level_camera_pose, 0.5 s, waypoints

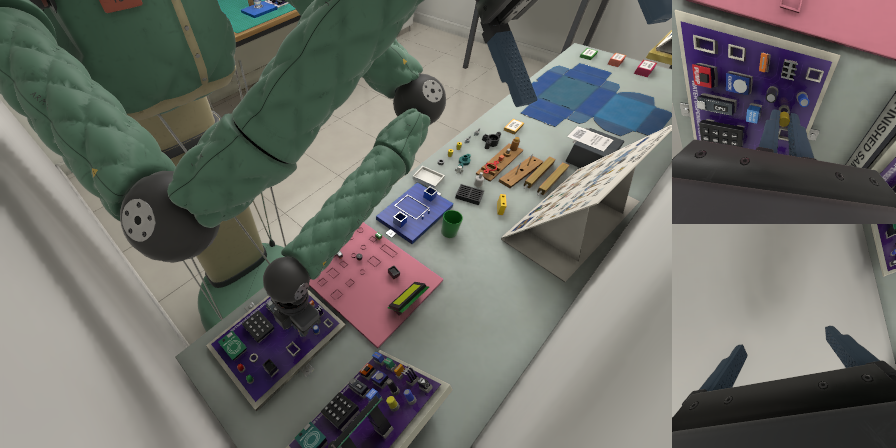R 191 157 305, 28 57 -77, -33 81 48, 110. L -132 813 381, 0 100 0, 69 0 -72, 13. Camera 1649, -5 76 65, 100 6 0
R548539326528557423467581548110 L467703345500600500569500428013

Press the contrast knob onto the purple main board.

R548539327 L467708346500600501570501429000
